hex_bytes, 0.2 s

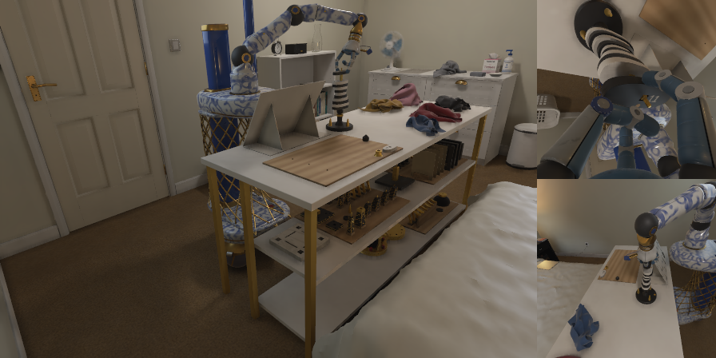R 379 197 1765, -31 91 -28, -70 -42 -58, 45, tips 0 28 103, 28 14 148, -28 15 148. Base. Camera 1249, -2 40 92, 100 5 0

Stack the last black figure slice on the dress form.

7FC7A58B1800800800C9F800800800800800800800800800800800800
